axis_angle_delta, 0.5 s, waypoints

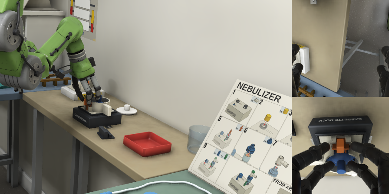R 460 -52 93, 35 -6 -94, 16 99 -1, 32, tips 18 -24 146, 18 24 146, -18 19 147, -18 -19 147. L 363 146 122, 42 -8 -91, -91 5 -42, 126, tips 18 74 147, 18 -74 147, -18 -74 147, -18 74 147. Base. Camera -558 -1338 579, 68 68 -28, 72 -69 9

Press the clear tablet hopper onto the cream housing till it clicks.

right position: 1.2 -4.1 4.3; rotation: 0.09 -0.09 -0.99 1.0; gripper: 9.4; thumb: 0.0 -3.0 0.1; index: 0.0 3.2 0.0; middle: 0.0 3.4 -0.1; ring: 0.0 -3.5 -0.1
left position: 0.0 0.0 0.0; index: 0.0 0.0 0.0; middle: 0.0 0.0 0.0
base: 0.0 0.0 0.0
